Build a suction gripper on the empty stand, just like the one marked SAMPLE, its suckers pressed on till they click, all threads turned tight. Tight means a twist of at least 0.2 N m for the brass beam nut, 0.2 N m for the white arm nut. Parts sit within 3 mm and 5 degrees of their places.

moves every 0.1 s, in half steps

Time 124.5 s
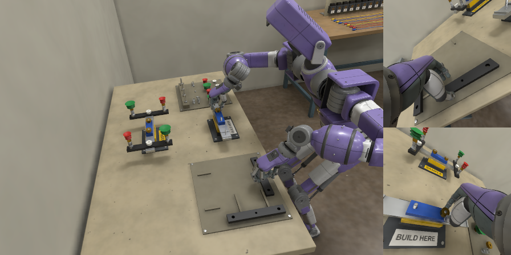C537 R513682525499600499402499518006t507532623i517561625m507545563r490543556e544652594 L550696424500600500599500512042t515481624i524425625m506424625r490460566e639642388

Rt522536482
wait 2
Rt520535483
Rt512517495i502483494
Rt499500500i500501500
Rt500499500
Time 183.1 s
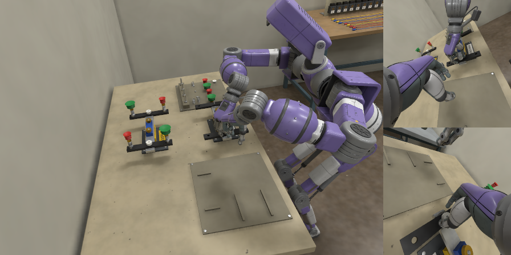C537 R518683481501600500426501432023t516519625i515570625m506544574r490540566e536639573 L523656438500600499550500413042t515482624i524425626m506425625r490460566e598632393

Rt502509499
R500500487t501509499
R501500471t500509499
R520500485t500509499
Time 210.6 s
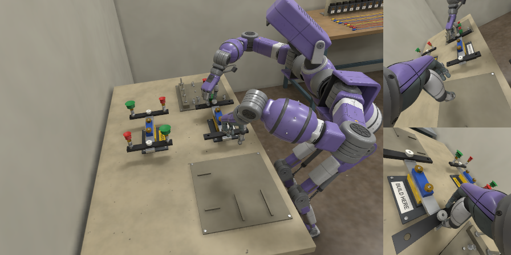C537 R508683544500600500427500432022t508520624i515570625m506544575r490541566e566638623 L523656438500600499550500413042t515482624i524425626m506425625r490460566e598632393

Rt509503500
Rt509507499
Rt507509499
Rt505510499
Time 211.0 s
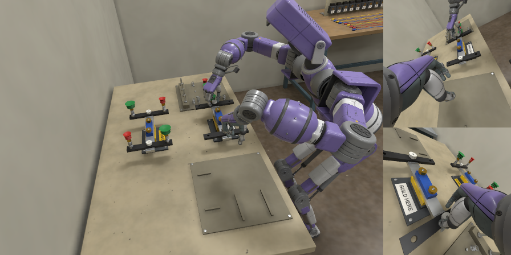C537 R509683542500600500427500432024t517518625i515570625m506544575r490541566e566638623 L523656438500600500550500413042t515482624i524425626m506425625r490460566e598632393

R499498496t502510499
R500498481t500510499
R506498470
R531500502t498509498
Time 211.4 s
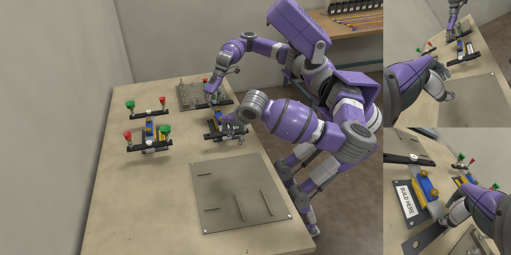C537 R510683539500600500427500432016t519526624i515570625m506544575r490541566e564638621 L523656437500600499550500413042t515482624i524425626m506425625r490460566e598632393

R557500544t497501499
R533500547t497496500
R489500526t498494501
R468502515
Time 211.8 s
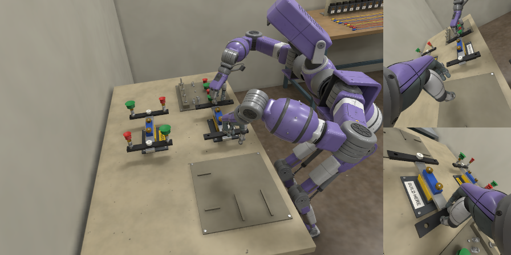C537 R516683546500600499427500432017t516525624i516571625m506544575r490541566e572639627 L523656438500600500550500413042t515482624i524425626m506425625r490460566e598632393

R467500525t499498501
R479500537
R487500540i499495500
R466502500i500493500e482492490
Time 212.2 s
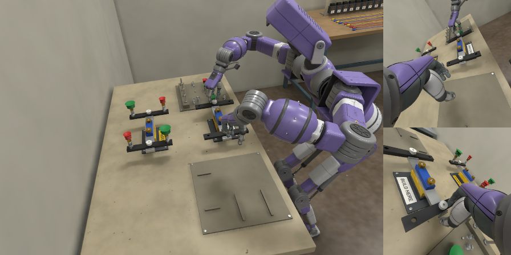C537 R511683552500600500427500432020t515523625i515573625m506544575r490541566e574639628 L523656438500600500550500413042t515482624i524425626m506425625r490460566e598632393

R442500454
R466500451i500499500
R512502477
R534500486i500501500
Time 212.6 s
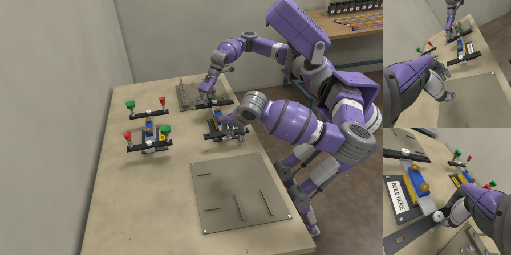C537 R505683545500600500427500432018t511524624i515570626m506544575r490541566e566638623 L522656437500600500550500413042t515482624i524425626m506425625r490460566e598632393

R532500479
R523500463t508501500
R514500458t510505500
R533498496t509510499
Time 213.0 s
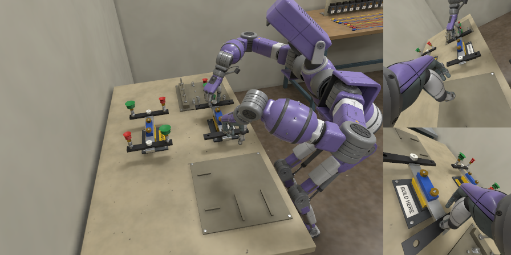C537 R510683539500600500427500432024t515518625i515570626m506544575r490541566e564638621 L523656438500600499550500413042t515482624i524425626m506425625r490460566e598632393

R557500546t503507499
R533500547t499501500
R490500524t497499500
R466500514
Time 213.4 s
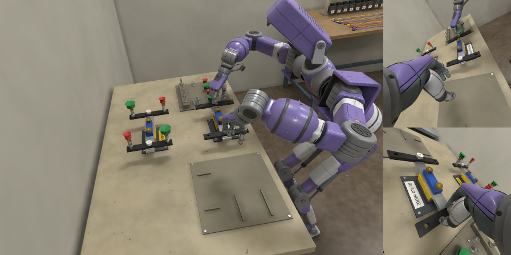C537 R516683546500600499427500432018t517524624i516570626m506544575r490541566e572639627 L523656438500600499550500413042t515482624i524425626m506425625r490460566e598632393

R465500524
R479500537
R487500540i499495499
R466502500i499493499e482492490
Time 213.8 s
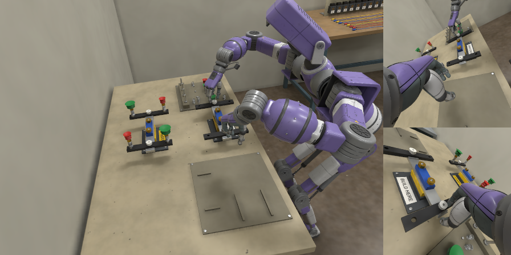C537 R511683552500600500427500432020t515524624i515572626m506544575r490541566e574639628 L523656438500600500550500413042t515482624i524425626m506425625r490460566e598632393

R443500454i500497499
R466500451
R511500474i500501500
R534500486
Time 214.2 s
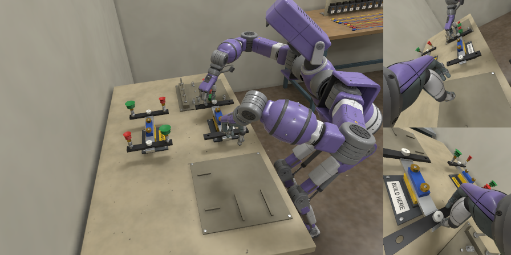C537 R505683545500600500427500432018t511523624i515570625m506544575r490541566e566638623 L522656437500600500550500413042t515482624i524425626m506425625r490460566e598632393

R532500479
R520500464t508501500
R513500460t509505500
R535500497t508510500
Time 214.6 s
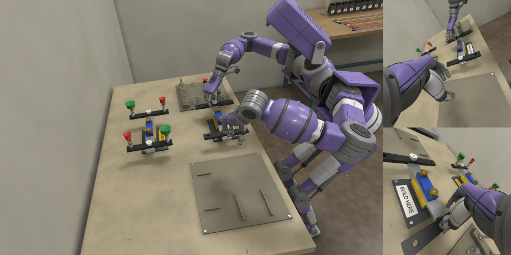C537 R510683539500600500427500432024t515518625i515570625m506544575r490541566e564638621 L523656438500600499550500413042t515482624i524425626m506425625r490460566e598632393

R557500544t503508499
R533498548t499502500
R490500524t497499500
R466502514
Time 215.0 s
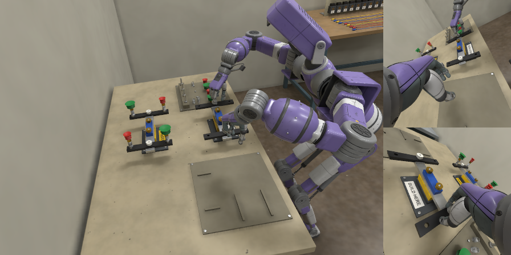C537 R516683546500600499427500432017t517525624i516570625m506544575r490541566e572639627 L523656438500600500550500413042t515482624i524425626m506425625r490460566e598632393

R465500524
R476500541
R488502542i499495500
R486500512i500493499e497494497
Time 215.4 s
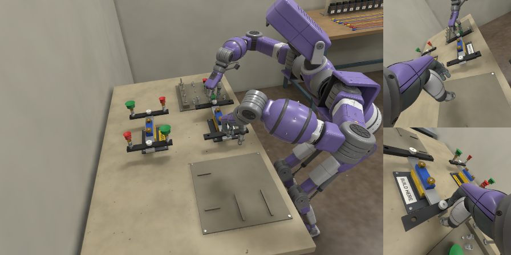C537 R511683552500600500427500432020t515524624i515573626m506544575r490541566e574639628 L523656438500600499550500413042t515482624i524425626m506425625r490460566e598632393

R477500474i500497500e469488479
R488500460
R511500468i500501500
R516498482
